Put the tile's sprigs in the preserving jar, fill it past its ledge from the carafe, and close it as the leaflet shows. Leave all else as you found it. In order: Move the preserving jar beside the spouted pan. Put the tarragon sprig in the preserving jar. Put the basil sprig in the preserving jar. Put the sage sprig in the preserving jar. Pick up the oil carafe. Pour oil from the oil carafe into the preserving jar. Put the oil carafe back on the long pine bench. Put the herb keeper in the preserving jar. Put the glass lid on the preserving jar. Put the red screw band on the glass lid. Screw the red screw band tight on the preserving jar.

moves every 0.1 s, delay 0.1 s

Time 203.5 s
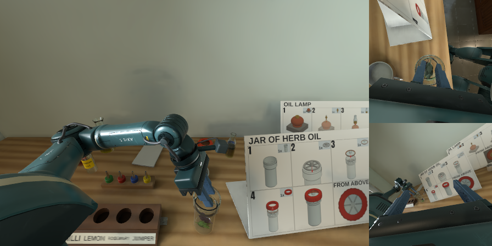C530 R627548239462507592586539533110e600597166 L520590303545588485468500405030e425562328 E530530

hold
hold
L496493501
L491485503500499500500
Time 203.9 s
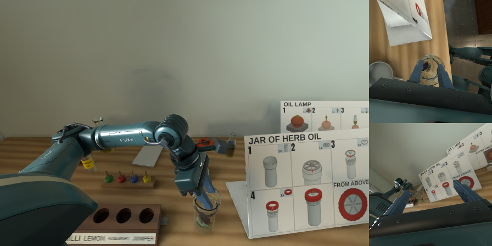C530 R627548239462507592586539533110e600597166 L520590303545588485468500405035e425562328 E530530

L485475507500498500500
L481470512500497499540
L479475520500492497540
L480485527500487496540
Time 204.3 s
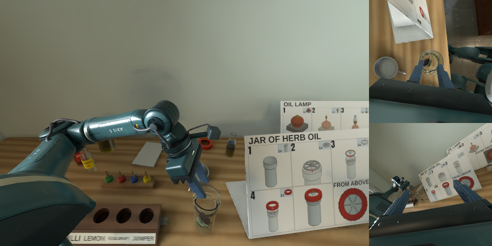C530 R627548239462507592586539533110e600597166 L514581306545588487471501404037e419556326 E530530

L481493532501484496540
L481496534501482495540
L481498535501481494540
L481498536501481494533
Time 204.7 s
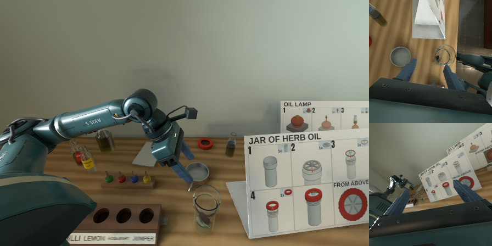C530 R627548239462507592586539533110e600597165 L506576319553585498493502400073e405552317 E530530

L481498536501481495500
L480498536501481495500
L480498536501481495500
L480498536501481494500
